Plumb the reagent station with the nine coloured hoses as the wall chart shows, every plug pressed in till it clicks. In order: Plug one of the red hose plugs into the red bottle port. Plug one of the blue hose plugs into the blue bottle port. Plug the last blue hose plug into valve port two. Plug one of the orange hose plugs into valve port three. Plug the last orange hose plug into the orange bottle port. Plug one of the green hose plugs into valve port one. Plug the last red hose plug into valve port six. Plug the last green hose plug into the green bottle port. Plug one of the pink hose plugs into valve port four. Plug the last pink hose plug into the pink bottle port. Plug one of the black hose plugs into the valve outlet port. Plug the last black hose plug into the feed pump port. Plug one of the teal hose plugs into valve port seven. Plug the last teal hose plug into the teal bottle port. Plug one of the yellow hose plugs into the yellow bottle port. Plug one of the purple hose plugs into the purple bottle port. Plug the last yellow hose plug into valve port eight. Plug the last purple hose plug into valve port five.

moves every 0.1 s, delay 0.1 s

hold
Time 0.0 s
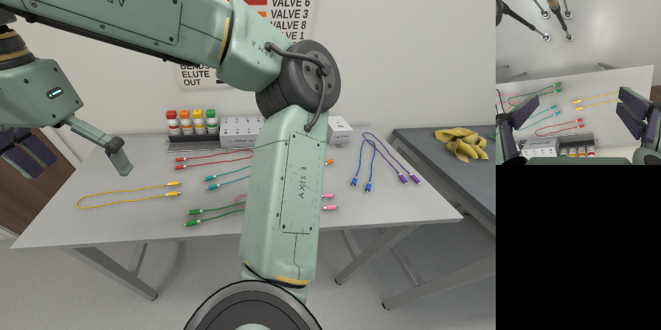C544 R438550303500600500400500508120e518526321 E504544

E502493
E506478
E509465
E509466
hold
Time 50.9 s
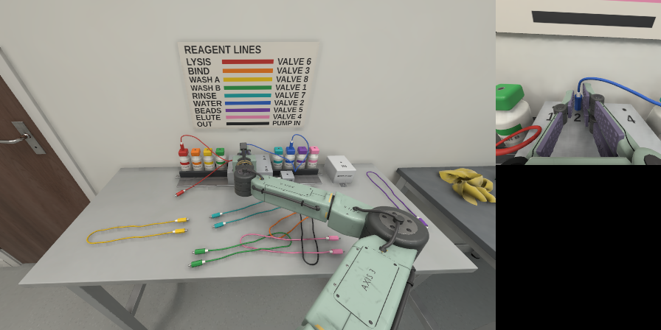C536 R498601419499517599600496502017e571582305 E506536

R500502499
R500501497
R501500491
R501499484
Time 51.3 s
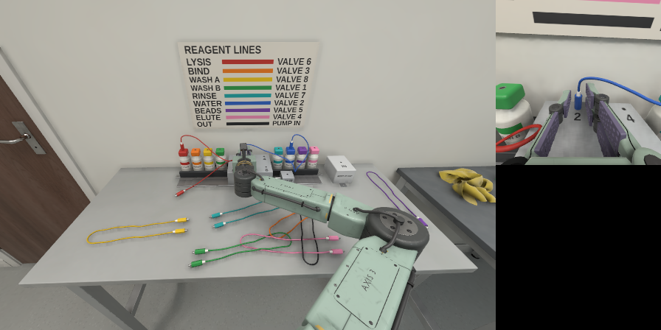C536 R499602418499517599600496502025e571582305 E506536

R501498477
R500497471499500500500
R501495465496500500500
R501493459491500500500
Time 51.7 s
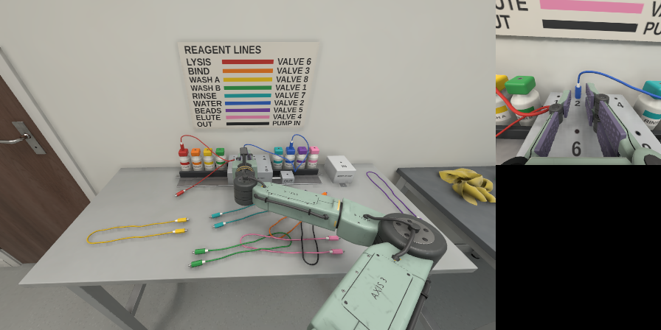C536 R499601408499518598600496502025e575582300 E506536

R502490452485500499500
R502487446480500499500
R501487443477500499500
R501486440475501500520
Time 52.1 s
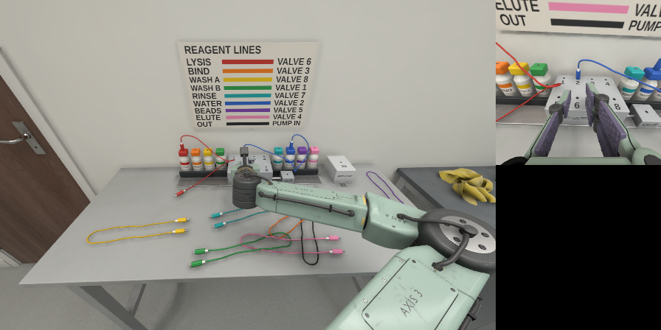C536 R499597387499539592600497503025e579568291 E506536

R503486444477503504500
R506486451479507509500
R511488463483515516500e505488478
R516489475487522522500e506499483
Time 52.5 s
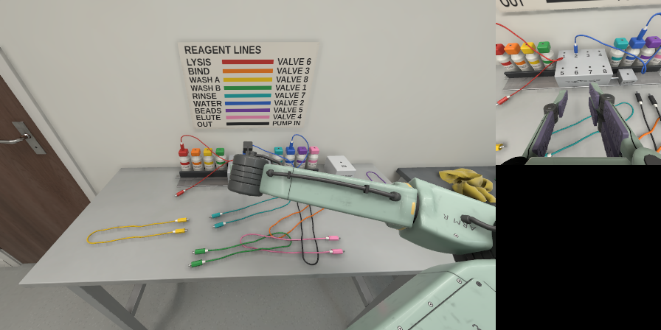C536 R501591366499565576600506496041e581552279 E506536

R522491485490527526500e508507484
R526492492491530527500e509510485
R529494496491532528500e507511487
R529496497492533527500e506510488
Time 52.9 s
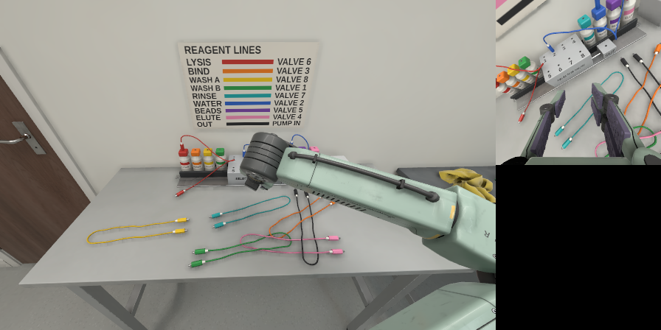C536 R510587359502575567582537456045e584554271 E506536

R529497499493533524500e505506489
R529498500493534523500e503503491
R530498502493535523500e503503492
R530499502493535522500e502501493
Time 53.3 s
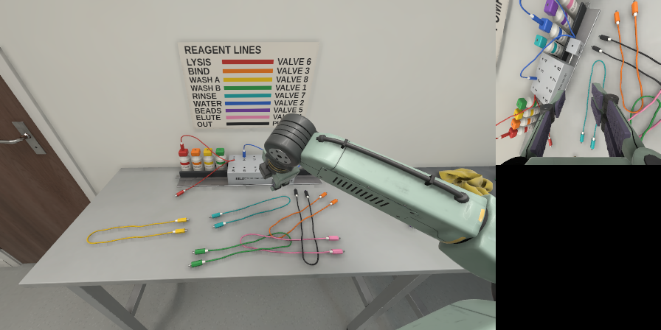C536 R522586359503582558535553423045e586557266 E506536

R530500503493536521500e501499495
R529500503494536519500e500498496
R529501504494537519500e499497498
R529502505494538518500e499496499
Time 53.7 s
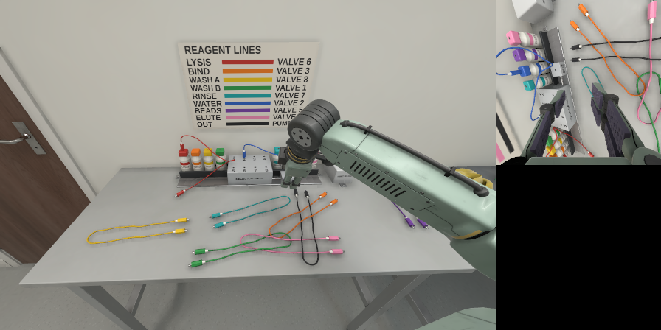C536 R535586360505588548476548415045e587558264 E506536

R529502506495538516500e499495500
R529503506495538515500e498494502
R528504507495538514500e497492503
R528505508495540514500e497493505
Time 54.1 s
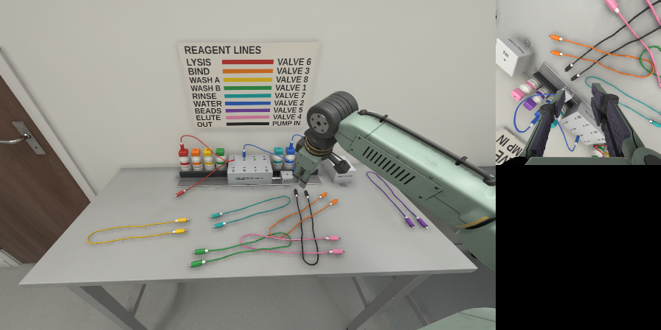C536 R547587362507592538426530440045e587556264 E506536

R527507508495540513500e496493507
R527508509496540511500
R527509510496541510500
R525510511496541509500
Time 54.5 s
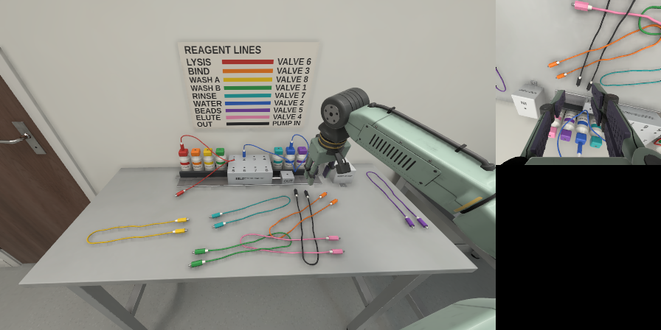C536 R558590365509596527401512490045e585553267 E506536

R522513513496541508500e494496516
R520515514496541507500e493496518
R517516515497540505500e492497520
R514518515497539504500e492500522
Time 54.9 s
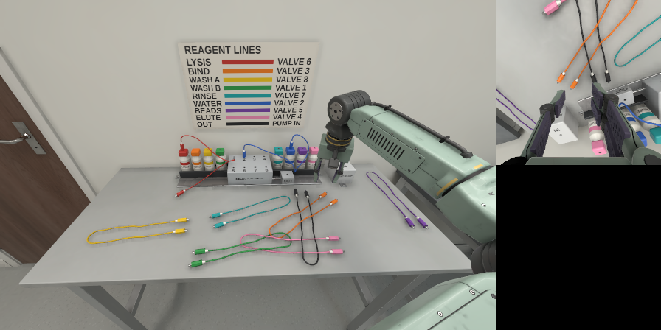C536 R567596370510598516412501547045e583553274 E506536

R509517514498533503500e493503520
R505514511499524502500e494503516
R503509507499513500500
R502504504500506500500
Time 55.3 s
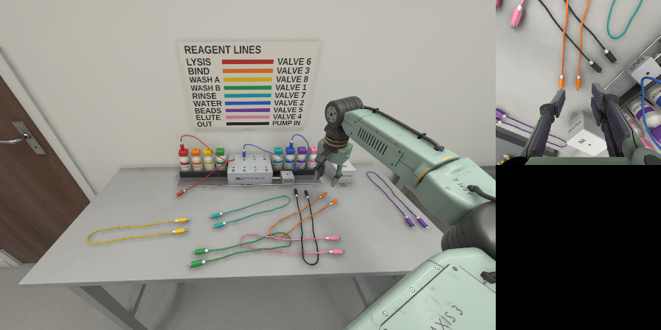C536 R571602376511599508439500579045e580553282 E506536

hold
hold
hold
R499503500500500500478
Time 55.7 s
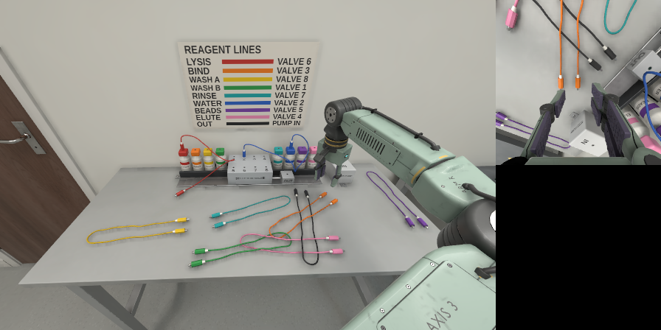C536 R571603376511599508441500581045e580553283 E506536

R499508499
R499518499
R500527498
R499532498e505512498
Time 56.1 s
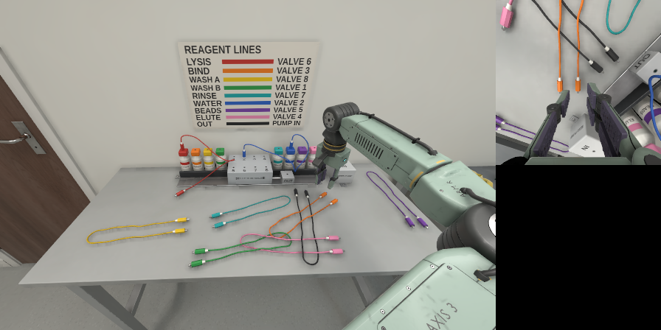C536 R571607376511599508441500581025e580555283 E506536

R499531498
R499525499
R500519500
R501511500
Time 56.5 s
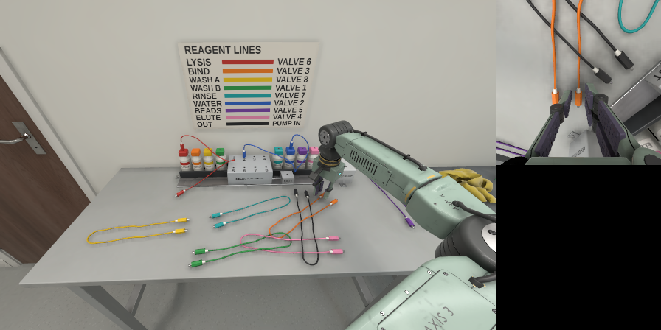C536 R571619375511599508441500581023e582561282 E506536

R500506500
hold
hold
R500500500500500499477
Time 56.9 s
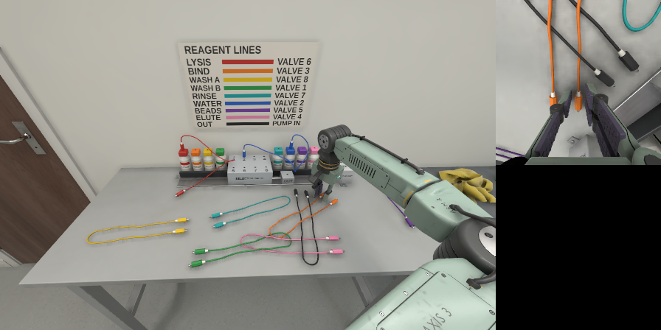C536 R571622375511599508441500581023e583563282 E506536

hold
hold
hold
hold
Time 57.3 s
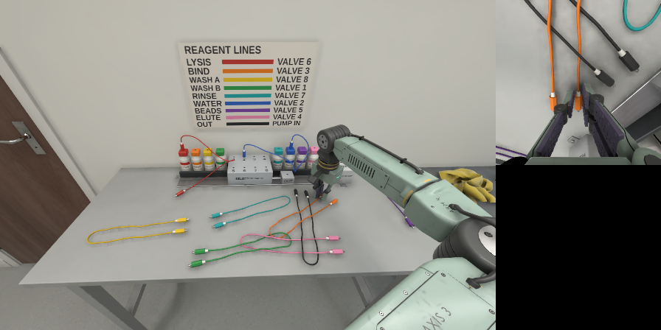C536 R571622375512599508441501581013e582562282 E506536

hold
hold
R500498500
R500495500
R500487500
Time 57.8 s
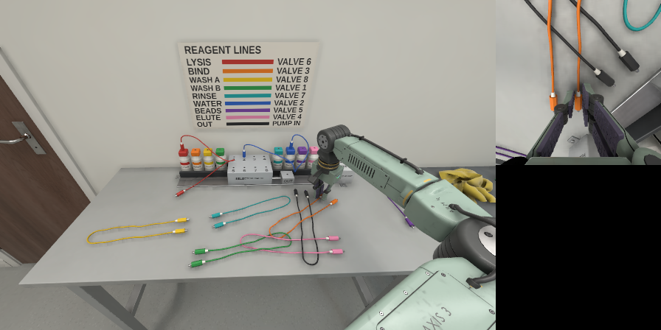C536 R571622375512599508441501581013e582562282 E506536

R500479500
R500475500e497486498
R500476500
R500483500
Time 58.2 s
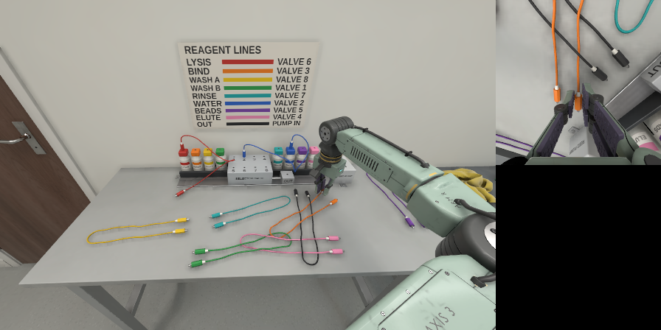C536 R571614375512599508441500581013e582559282 E506536

R500490500
hold
hold
hold
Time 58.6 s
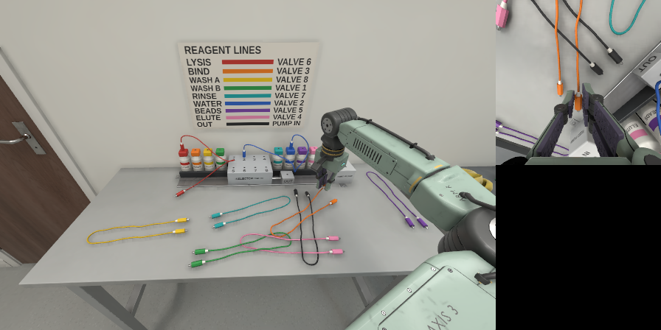C536 R571609375512599508441501581013e581556282 E506536

hold
R500498500
R499495500500498500500
R499488500500491500500
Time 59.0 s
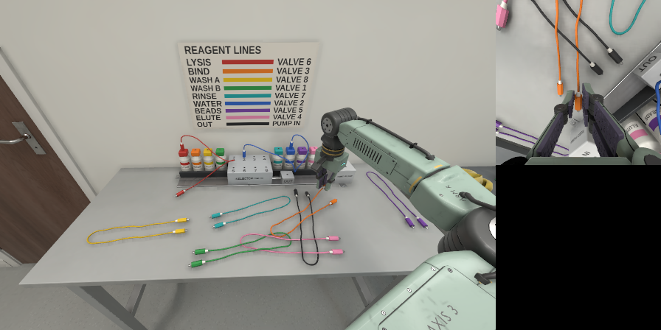C536 R571609375512599508441501581013e581556282 E506536

R499480500500483499500
R498472500500473497500e498489495
R497468500500465496500e498488495
R495465501500460495500e498489495
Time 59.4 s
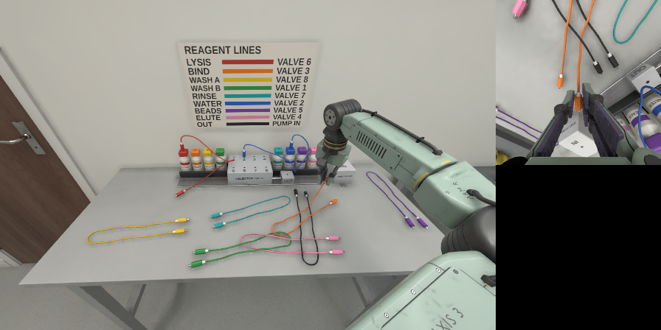C536 R570602375512599511425502566013e581554281 E506536

R495466501500459494500e498490497
R493467501500459493500e497490498
R491467501500459493500e497491499
R488468501500459492500e496491500
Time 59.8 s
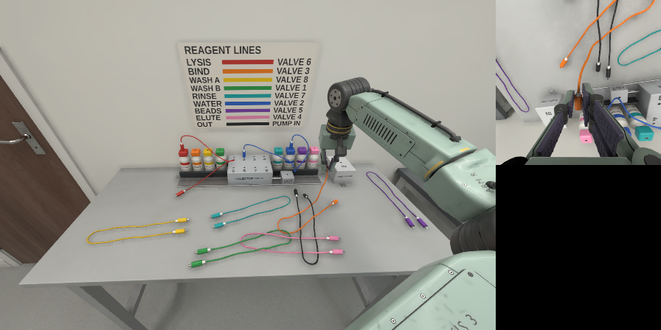C536 R568587376511598517401509513013e580550280 E506536

R485469502500458491500e496492500
R482470502500458490500e495492503
R480471502500458490500e495492504
R478475503500459489500e494493505
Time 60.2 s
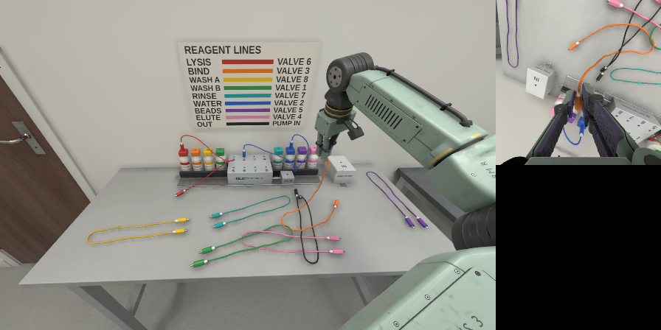C536 R562574376511596524413521456013e578546280 E506536

R475478504500459489500e494494506
R472482505500459488500e493494508
R470485505501460487500
R468490507504462487500
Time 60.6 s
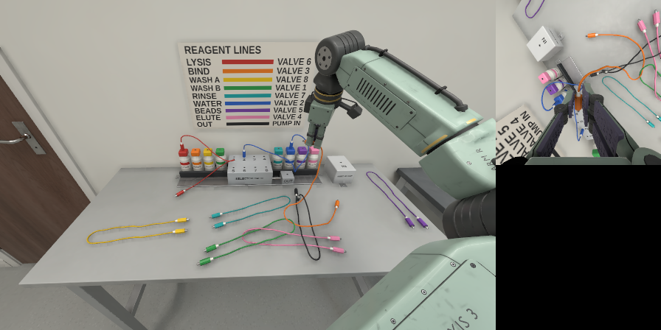C536 R552565378511595530455531416013e575543283 E506536

R467494508507465487500e500504503
R468500510511469488500e504506499
R468503511514472488500
R468507512516473487500
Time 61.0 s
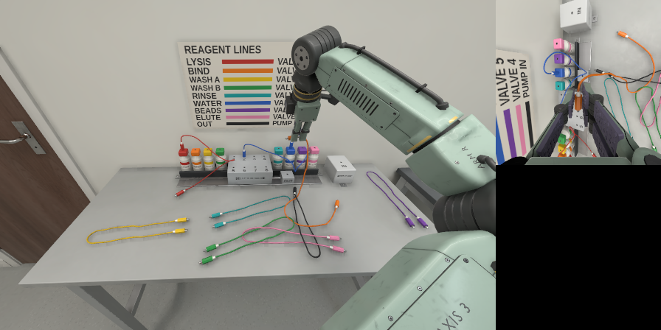C536 R539562382510590543508543410013e575544284 E506536

R469511513516475486500
R471515514516476484500
R473517515516477483500e506514498
R476519516517478482500
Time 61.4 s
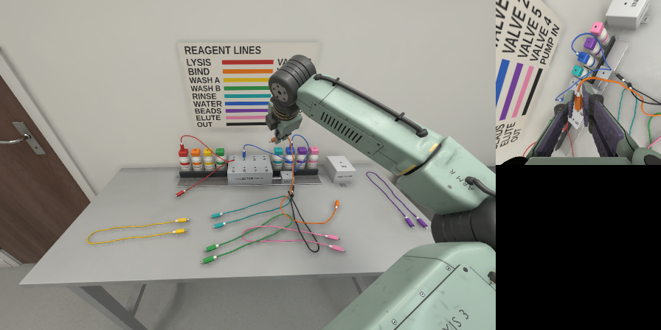C536 R526567387508576565548554431013e578551284 E506536

R478521517517479480500
R481522518517481479500
R484523518518483479500
R486525519518484478500
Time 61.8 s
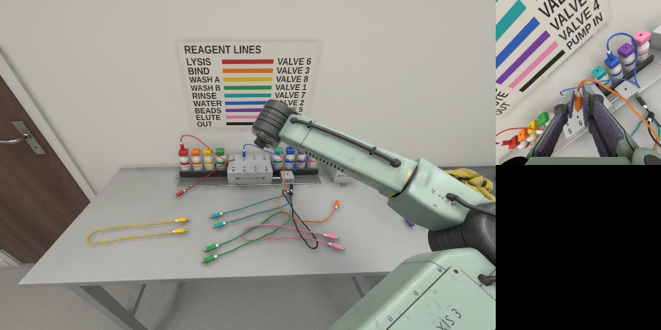C536 R517575395505557582580547462013e580556285 E506536

R488526519518486477500
R490527520518488476500
R493527521517490476500
R495526522514492480500
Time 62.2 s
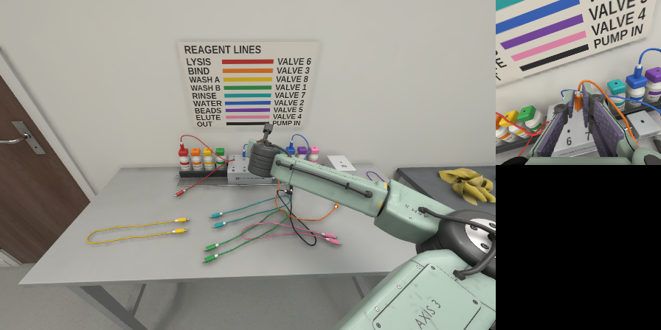C536 R512585403502533594597523490013e581565288 E506536

R497523524511494485500
R498516524507497491500
R499511524503499496500
R500506520501500499500
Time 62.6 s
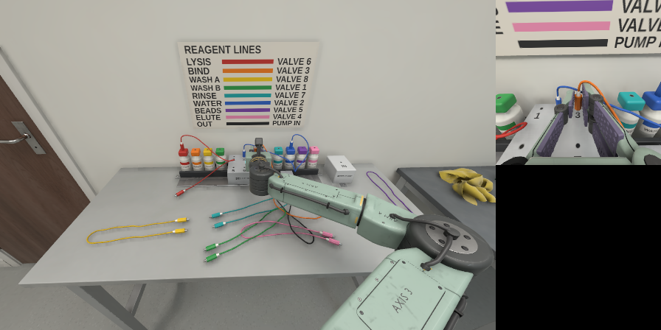C536 R510594412499517599600501501013e579574293 E506536

R500503516
R500502510
R500501505
hold
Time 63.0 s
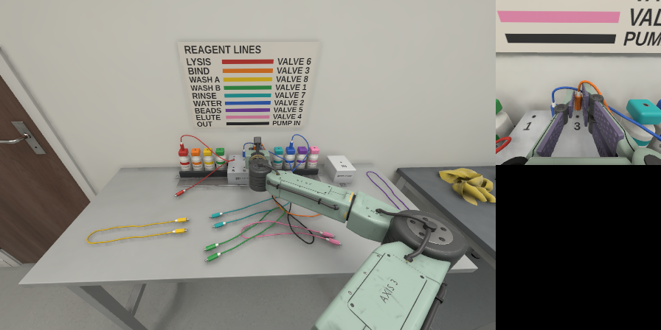C536 R510596419499516599600500501013e576576298 E506536

hold
hold
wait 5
R499503500499499498500
R498506499499499497500
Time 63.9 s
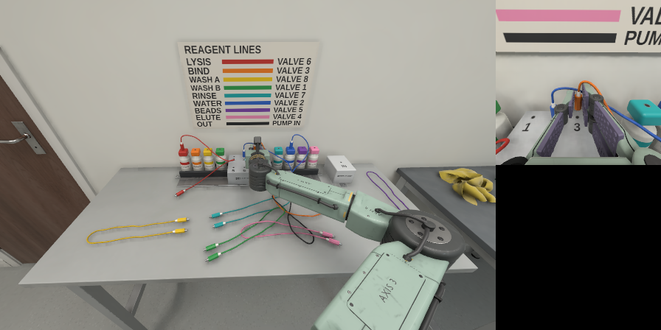C536 R510596419499516599600500501013e576576298 E506536

R498508499
R499508500
R500508501
R500508500
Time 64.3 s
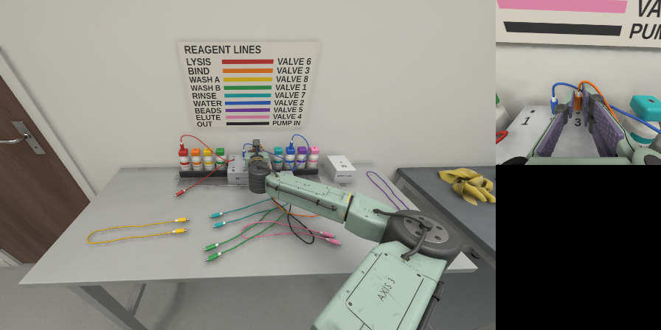C536 R509599419499517598600497502013e576577298 E506536

R500509500
R500510500
R500511500
R500511500
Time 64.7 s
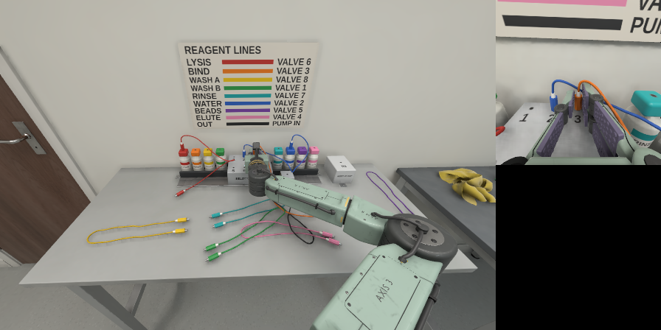C535 R509601419499516599600497502013e576580298 E506536

hold
R500507501
R500502501
R500498501
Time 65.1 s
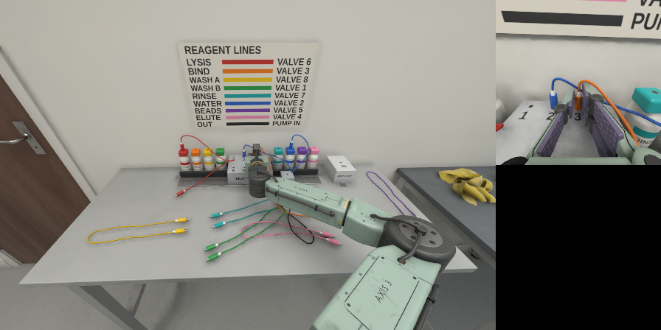C535 R509602419499516599600497502013e576581298 E506536

hold
hold
hold
R500498500501500500515
R500499500501500500512
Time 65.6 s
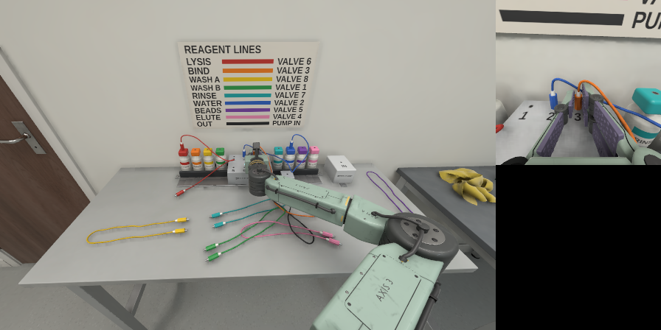C536 R509602419499518598600497502013e576579298 E506536

R500499499
R500501497
R501500491
R501499484
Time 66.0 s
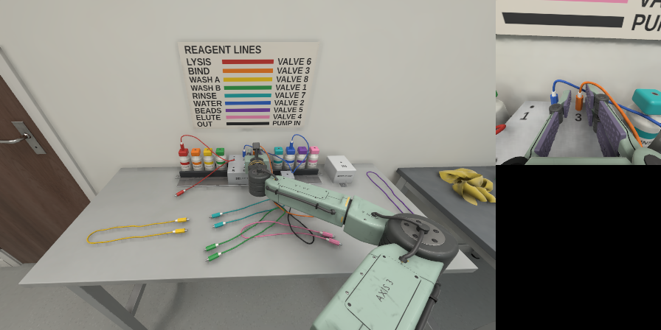C536 R509601419499517599600497502025e576579298 E506536

R501498477
R500497472499500500500
R501495466496500500500
R501493460492500500500
